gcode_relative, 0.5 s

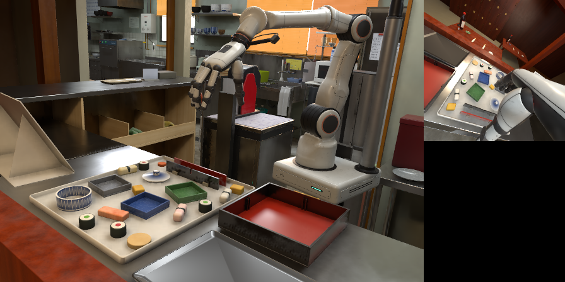R 497 -81 1206, 0 0 -100, 100 0 0, 136, tips 21 -16 175, 30 148 177, 6 149 178, -18 150 173, -40 147 146. Base. Camera 1239 764 1407, -62 -74 -28, -78 63 5

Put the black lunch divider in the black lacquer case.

G91 G1 X0.9 Y0.1 Z-0.4
M100 (base) 68.4 -4.0 10.7
